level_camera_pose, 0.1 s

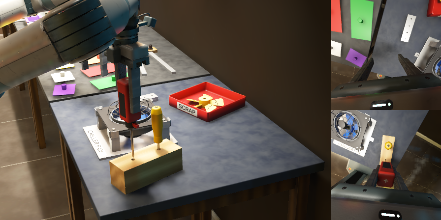R -108 547 1213, 0 100 0, 61 0 -79, 42. L -269 649 1749, 0 100 -1, 74 -1 -68, 92. Base. Camera 777, -1 42 91, 100 3 0
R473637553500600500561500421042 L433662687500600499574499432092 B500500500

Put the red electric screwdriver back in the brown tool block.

R473637553500600500561500421031
